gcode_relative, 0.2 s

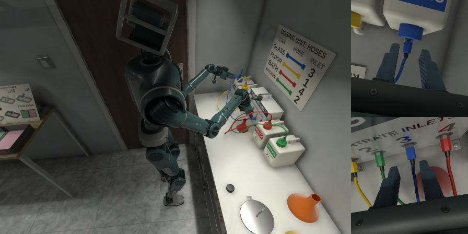R 607 -1 109, 49 3 -87, -10 -99 -9, 30. L 621 334 198, 90 -7 -42, 8 100 1, 30. Base. Camera 51 -711 875, 6 72 -69, 98 -16 -7

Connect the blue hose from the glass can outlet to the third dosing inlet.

T1 G91 G1 X-33.6 Y12.6 Z34.2 A-0.2 B-0.2 C0.5 S30.1
T2 G91 G1 X-37.3 Y-7.2 Z1.4 A0.1 B0.2 C0.8 S30.4
